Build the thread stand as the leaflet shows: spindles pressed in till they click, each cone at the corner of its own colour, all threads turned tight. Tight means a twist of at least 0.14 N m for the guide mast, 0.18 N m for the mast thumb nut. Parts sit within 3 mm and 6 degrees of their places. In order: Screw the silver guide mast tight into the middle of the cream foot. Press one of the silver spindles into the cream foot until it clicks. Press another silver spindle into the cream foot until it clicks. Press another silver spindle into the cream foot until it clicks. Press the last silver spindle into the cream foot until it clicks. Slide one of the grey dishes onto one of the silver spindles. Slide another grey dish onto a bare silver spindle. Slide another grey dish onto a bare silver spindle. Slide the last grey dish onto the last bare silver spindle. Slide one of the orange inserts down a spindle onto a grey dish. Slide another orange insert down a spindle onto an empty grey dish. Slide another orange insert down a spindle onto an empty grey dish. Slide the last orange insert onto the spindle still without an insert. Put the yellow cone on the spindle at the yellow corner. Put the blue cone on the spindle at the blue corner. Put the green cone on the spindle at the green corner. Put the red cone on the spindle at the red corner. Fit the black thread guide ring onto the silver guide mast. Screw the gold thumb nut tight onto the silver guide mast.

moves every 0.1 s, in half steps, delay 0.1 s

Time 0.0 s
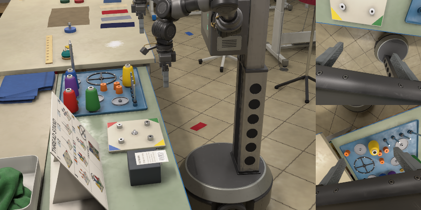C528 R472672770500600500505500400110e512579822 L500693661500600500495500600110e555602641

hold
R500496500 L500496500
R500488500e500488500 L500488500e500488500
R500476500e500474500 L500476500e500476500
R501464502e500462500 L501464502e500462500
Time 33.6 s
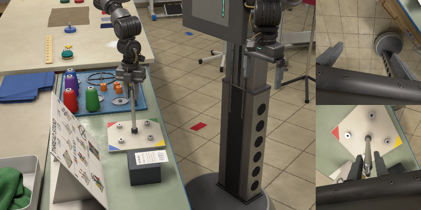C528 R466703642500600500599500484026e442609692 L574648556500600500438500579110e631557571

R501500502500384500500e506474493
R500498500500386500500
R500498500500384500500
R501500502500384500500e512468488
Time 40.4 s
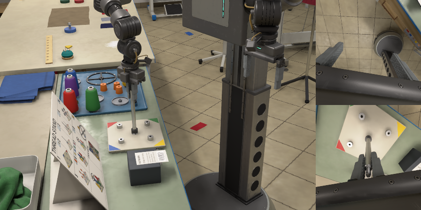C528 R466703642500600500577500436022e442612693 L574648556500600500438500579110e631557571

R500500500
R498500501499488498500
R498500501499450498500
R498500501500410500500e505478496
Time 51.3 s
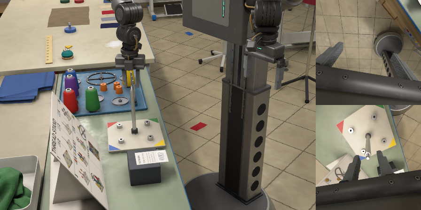C528 R467688643500600499599500489038e442597693 L575648556500600500438500579110e631557571

R496482561e480466544
R497500578502500499492
R495526592
R494544596500502500500
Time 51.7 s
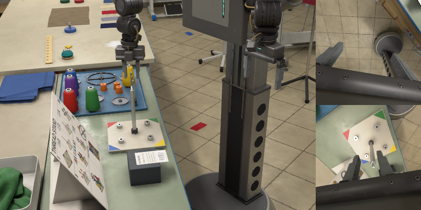C528 R466685655500600500599500489038e438590701 L575648556500600500438500579110e631557571

R495556598
R495558598
R496556600e471540568
R497554602502502499500e474542570
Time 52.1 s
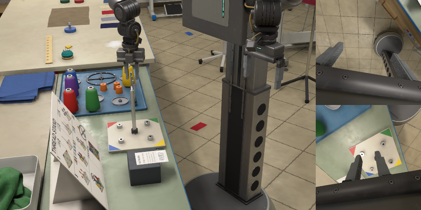C528 R465695673500600499599500488030e431597715 L574648556500600500438500579110e631557571

R496552600e477544576
R496552600e481544581 Le502498499
R496548596
R497542587500502500500
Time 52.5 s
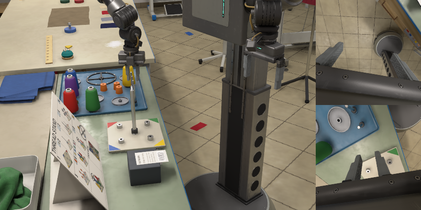C528 R464706694500600500599500488030e426606730 L574648556500600500438500579110e631557571

R497532567
R499520546
R501510522
hold
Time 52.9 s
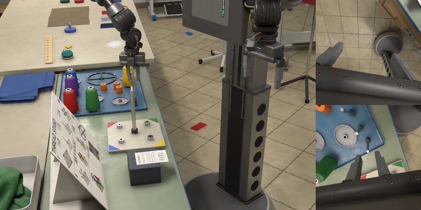C528 R463713709500600500599500487030e425613744 L574648556500600500438500579110e631557571

hold
hold
R497524499
R498550501
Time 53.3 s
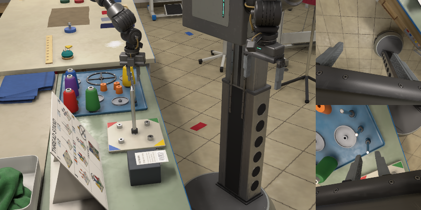C528 R464714709500600500599500487030e425613745 L574648556500600500438500579110e631557571

R498562501
R498558501e506544499
R500548500e503532501
R502534499
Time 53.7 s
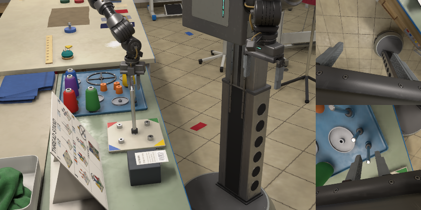C528 R463726709500600500599500487030e425622745 L574648556500600500438500579110e631557571

R500520500
R500512500e502518510
hold
R500502500
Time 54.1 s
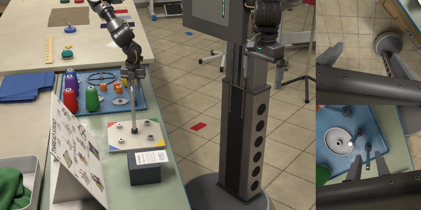C528 R463730709500600500599500487030e426627745 L575648556500600500438500579110e631557571

hold
R500500500500500500470
hold
hold
hold
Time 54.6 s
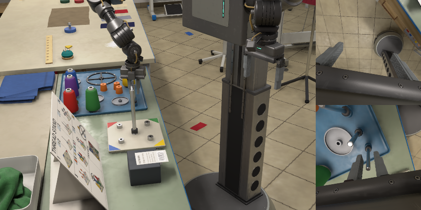C528 R463730709500600500599500487025e426627746 L574648556500600500438500579110e631557571

hold
hold
R500488500
R502464499
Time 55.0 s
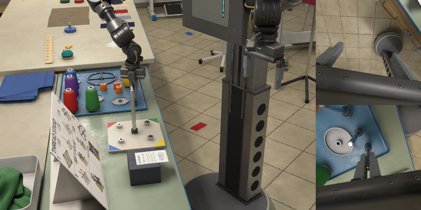C528 R463730709500600500599500487007e426627746 L574648556500600500438500579110e631557571

R503448497
R504446489
R509450476500502500500
R516456462
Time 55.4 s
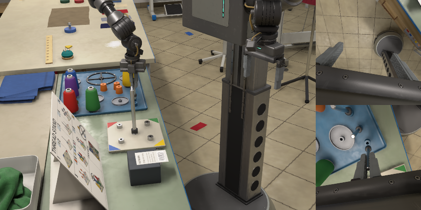C528 R464720707500600500599500487007e425621745 L574648556500600500438500579110e631557571

R524462446502502499500
R530468428500504500500e511472406
R537476416500504500500e519478393
R543484405500504500500e530486384
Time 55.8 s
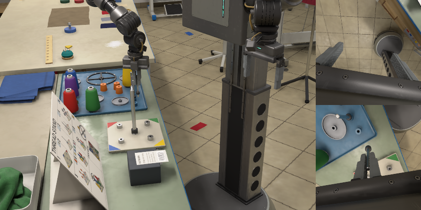C528 R469713695500600500599500484007e426615731 L574648556500600500438500579110e631557571

R547490398500504500500e535492386
R547494394500504500500
R547498394500504500500
R548502396500506500500
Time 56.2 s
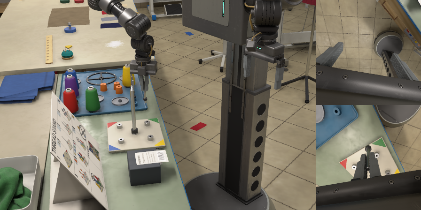C528 R477711677500600500598500482007e433613707 L574648556500600500438500579110e631557571

R544506396497506499500
R539510395497504499500e554506424
R527514397498504501500
R511518401498504501500
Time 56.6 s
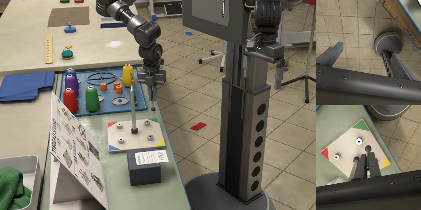C528 R487713652500600500598500478007e444615689 L574648556500600500438500579110e631557571

R495524408
R480530415500504500500
R474534435
R477532458498502501500
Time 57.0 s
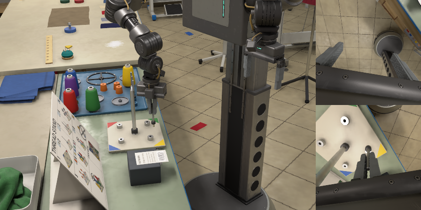C528 R486718634501600501597500475007e455619678 L575648556500600500438500579110e631557571

R484524479
R492512492
hold
hold
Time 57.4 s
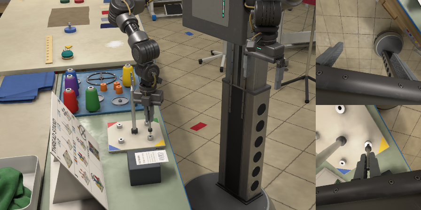C528 R483722629500600500597500474007e458622676 L574648556500600500438500579110e631557571

hold
hold
R500504500
R500508500
R500510500
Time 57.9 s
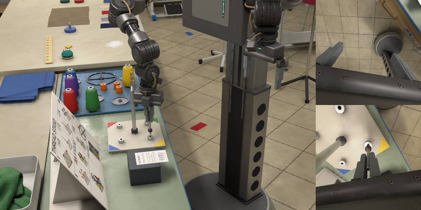C528 R483723629500600500597500474007e458623676 L574648556500600500438500579110e631557571

R500510500
R500512500
R500512500
R500512500
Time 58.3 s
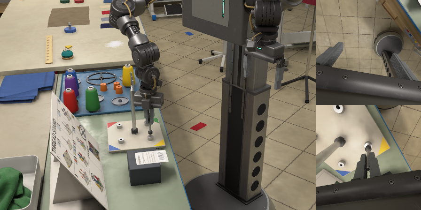C528 R483725629500600500597500474007e459625676 L574648556500600500438500579110e631557571

R500510500
R500510500
R500512500
R501512502
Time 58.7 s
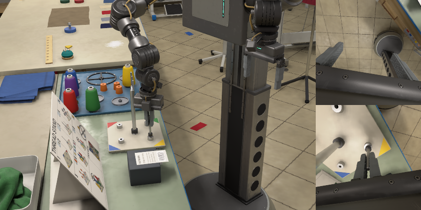C528 R483727629500600500597500474007e459626676 L574648556500600500438500579110e631557571

R500512500
R500516500e507506495
R500522500
R499500498
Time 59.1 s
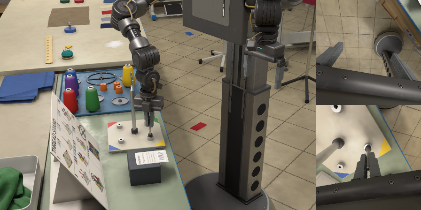C528 R483728629500600500597500474007e460627675 L575648556500600500438500579110e631557571

R500498500
hold
hold
hold
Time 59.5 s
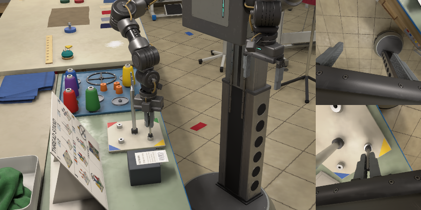C528 R483728629500600500597500474007e460627675 L574648556500600500438500579110e631557571

hold
hold
hold
R500494500
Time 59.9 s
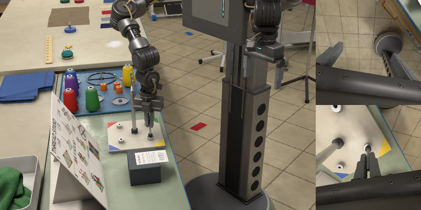C528 R483728629500600500597500474007e460627675 L574648556500600500438500579110e631557571

hold
hold
R500500500
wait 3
R500500500500500500523
hold
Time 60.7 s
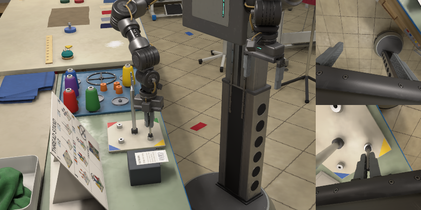C528 R483728629500600500597500474007e460627675 L574648556500600500438500579110e631557571

hold
R501500502
hold
hold
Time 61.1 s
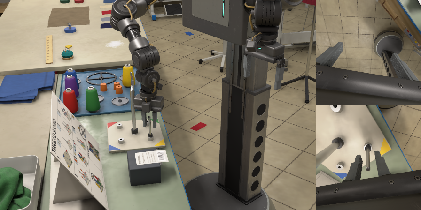C528 R483728629500600500597500474030e460627675 L575648556500600500438500579110e631557571

R500490500
R500464500
R501436502
R500420504500496500500
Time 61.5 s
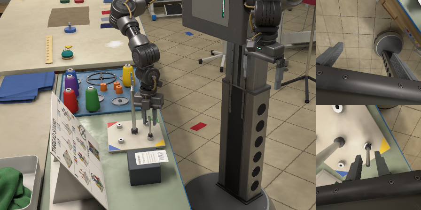C528 R483724629500600500597500474030e459625676 L574648556500600500438500579110e631557571

R500420511502492499500
R499428527502488499500e476442515
R496440545502486499500e467448530
R490456568502482499500e457458541
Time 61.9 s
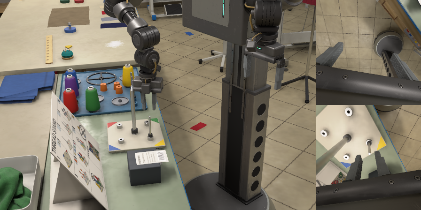C528 R483708633500600500598500481030e454613678 L575648556500600500438500579110e631557571

R486472583500478500500
R483490595500474500500
R479502601502472499500
R476512604502470499500
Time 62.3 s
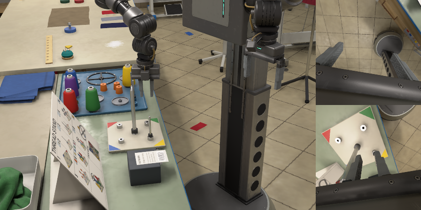C528 R480703650500600500600500497030e445607688 L574648556500600500438500579110e631557571

R474518605502470499500
R474520605500468500500e457506576
R474522605500468500500
R472520606502468499500
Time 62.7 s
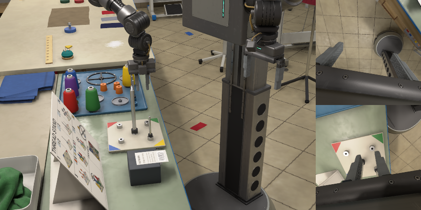C528 R475707671500600500598500519030e435608704 L574648556500600500438500579110e631557571

R472520606502468499500
R471518607500468500500
R471518609500470500500e475512607
R471514607500472500500
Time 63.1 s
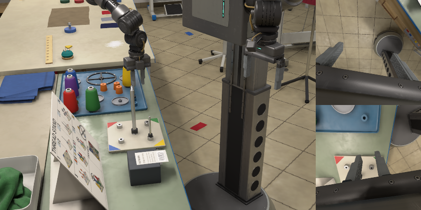C528 R469711693500600500591500541030e427612723 L574648556500600500438500579110e631557571

R472512604500474500500
R475508596501476502500
R479508581503480501500
R483504562502486499500e505512592
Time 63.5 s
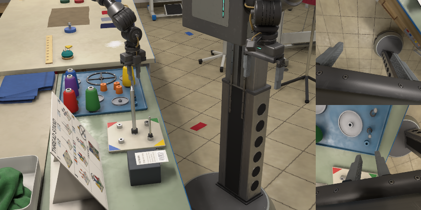C528 R464713712500600500583500555030e425614748 L574648556500600500438500579110e631557571

R489502540500492500500e508514568
R494500520e505508537
Re501502508
hold
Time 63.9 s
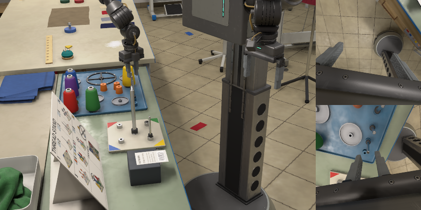C528 R461713721500600500579500561030e426616762 L574648556500600500438500579110e631557571

hold
hold
R500526500
R500552500
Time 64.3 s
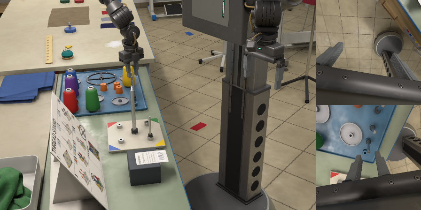C528 R461714721500600500579500561030e426616762 L574648556500600500438500579110e631557571

R500564500
R498558501
R500548500
R500534500
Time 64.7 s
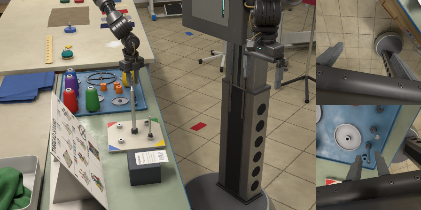C528 R461726721500600500579500561030e427624762 L574648556500600500438500579110e631557571

R502520499
R500512500
R500506500
hold
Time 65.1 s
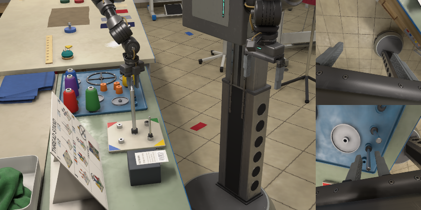C528 R461730721500600500579500561030e428628762 L574648556500600500438500579110e631557571

hold
R500498500500500500470
hold
hold
hold
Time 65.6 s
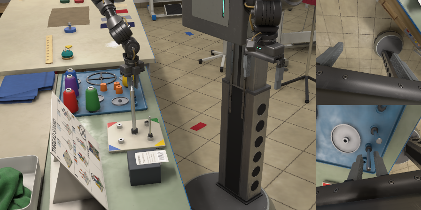C528 R461730721500600500579500561018e428628762 L574648556500600500438500579110e631557571

hold
hold
R500496500
R500474500
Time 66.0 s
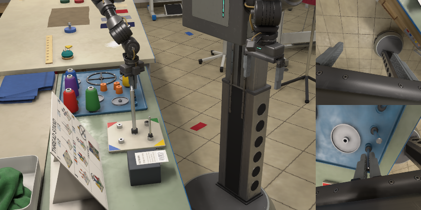C528 R461730721500600500579500561007e428628762 L574648556500600500438500579110e631557571

R499450498
R497436484
R495436469e488448462
R488444448
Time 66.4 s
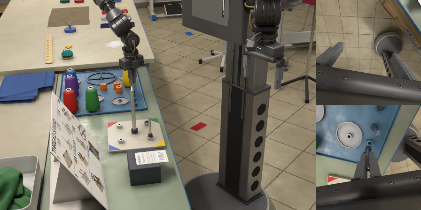C528 R461720719500600500579500561007e427623761 L574648556500600500438500579110e631557571

R482454429
R476466410
R473474398500498500500
R470482393
